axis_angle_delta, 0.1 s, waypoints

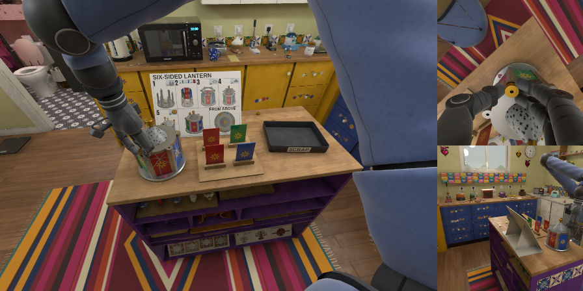R 571 156 167, 10 -4 -99, 72 70 4, 16, tips 0 -19 177, 15 18 178, -15 19 178. Camera 137 -17 554, 72 -13 -68, -18 -98 0

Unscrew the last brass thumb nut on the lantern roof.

position: 0.1 -0.1 0.0; rotation: -0.11 0.05 0.99 21.1; gripper: 0.0; thumb: 0.0 0.6 -0.3; index: 0.0 -0.4 -0.2; middle: 0.0 -0.3 -0.2
